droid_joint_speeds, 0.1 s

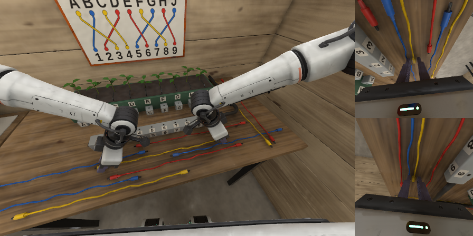R joints 110 18 -129 108 -89 83 -18, 422 -211 19, 10 -49 -86, 98 20 -1, 23. L joints 108 28 -128 120 -85 92 8, 323 268 20, -12 57 -82, -98 -22 -1, 23. Torso joints 316. Base. Camera 147 -4 463, 67 -3 -74, -5 -100 0

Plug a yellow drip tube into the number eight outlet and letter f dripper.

[0.00, 0.00, 0.00, -0.01, 0.00, 0.00, -0.01, 1.00, 0.00, 0.00, 0.00, -0.01, 0.00, 0.00, -0.01, 1.00, -0.001, 0.000, 0.000, 0.00]
